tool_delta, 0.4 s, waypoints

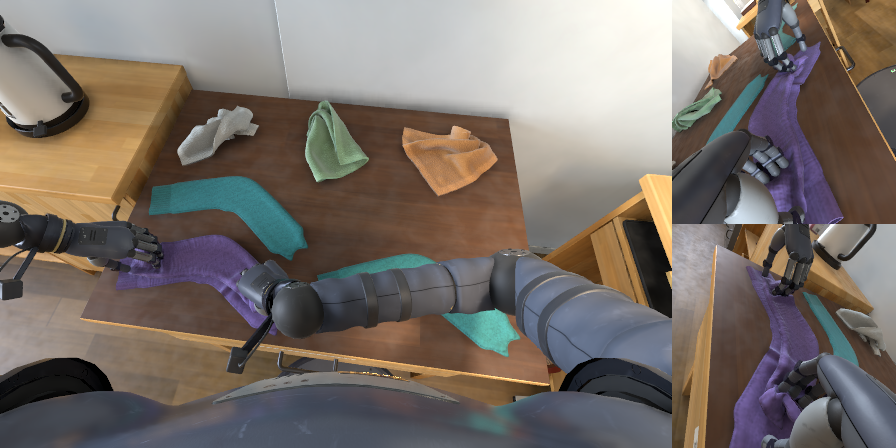R -140 637 167, -2 100 1, -74 -2 67, 50, tips 15 16 124, 21 80 125, 5 82 125, -12 78 122, -28 79 109. L -407 637 242, 2 100 0, -98 2 -19, 45, tips 15 -21 124, 20 -82 124, 4 -80 125, -13 -76 121, -27 -78 109. Base. Head 0 62. Camera 1456, 0 88 47, 100 0 0

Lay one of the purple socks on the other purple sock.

R500493500500500500495t500500500i500495500m500495500r500500500l500500500 L500507500500500500476t500485499i501511500m500507500r500505500l500505500 B500500500
